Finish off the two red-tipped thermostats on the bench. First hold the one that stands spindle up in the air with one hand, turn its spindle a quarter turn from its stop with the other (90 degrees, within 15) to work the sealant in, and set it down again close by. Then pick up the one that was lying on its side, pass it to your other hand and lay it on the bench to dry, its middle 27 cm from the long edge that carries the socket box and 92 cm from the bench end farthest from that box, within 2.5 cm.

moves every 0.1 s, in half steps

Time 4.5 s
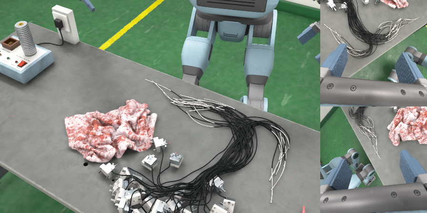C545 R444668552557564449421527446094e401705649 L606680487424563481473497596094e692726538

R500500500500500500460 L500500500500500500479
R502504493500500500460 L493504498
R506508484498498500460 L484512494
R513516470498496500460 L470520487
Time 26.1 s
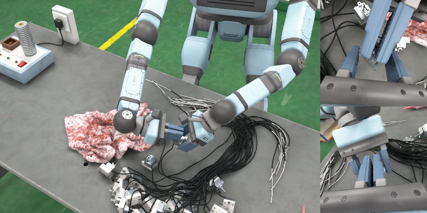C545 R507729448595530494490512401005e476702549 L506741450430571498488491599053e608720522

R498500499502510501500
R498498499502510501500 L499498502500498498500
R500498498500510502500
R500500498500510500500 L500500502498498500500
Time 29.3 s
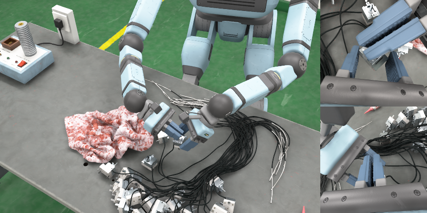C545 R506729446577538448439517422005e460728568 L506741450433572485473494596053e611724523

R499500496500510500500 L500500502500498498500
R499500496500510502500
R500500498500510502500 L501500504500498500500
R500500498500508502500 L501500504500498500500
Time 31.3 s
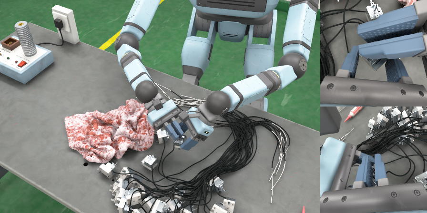C545 R505729445556542429418518446013e455731573 L506741451435573479464495593053e612725524

hold
R500500502 L502500500498498500500
R496498507
R490494511 L500498500500500500500
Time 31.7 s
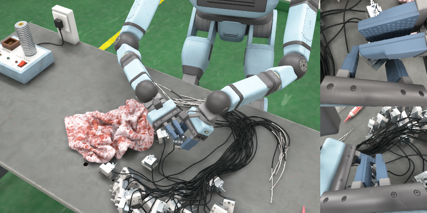C545 R505729446556542428418517446013e454731573 L506741451435573478464496593053e612725524

R487490515
R484488520
R484488520 L500500500
R489490515
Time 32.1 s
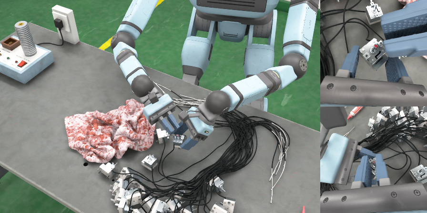C545 R502726450556542428418517446013e451731576 L506741451435573478464496593053e612725524

hold
hold
hold
R500500500500496500500
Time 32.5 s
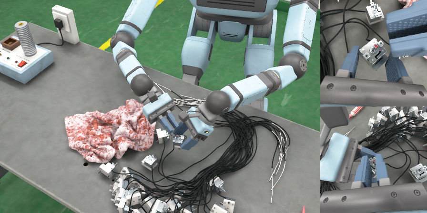C545 R501726450556542429418517446013e450731577 L506741451435573478464496593053e612725524

R500500498500490498500
R501502498500484498500
R503502497498478499500
R505502495497472497500
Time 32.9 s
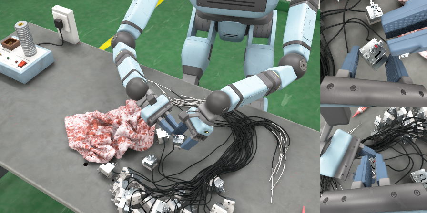C545 R502727450566541437427518434013e451730575 L506741451435573478464496593053e612725524

R504504493497468495500
R505504495495466495500
R505504495495464495500
R507502494495464497500
